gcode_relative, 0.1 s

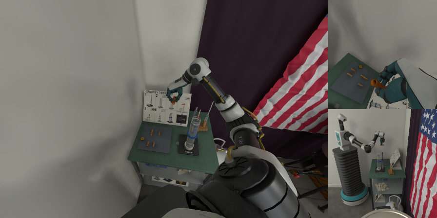R 453 -379 411, 0 0 -100, 69 73 0, 9, tips 16 34 124, 23 58 125, 6 56 125, -10 43 56, -22 42 51. Base. Head -33 42. Camera 61 -52 799, 62 -41 -67, -55 -84 0

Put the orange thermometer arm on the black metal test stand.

G91 G1 X1.1 Y0.2 Z-0.4 A0.0 B0.0 C0.0 S0.0
M100 (base) -0.5 0.0 -1.0
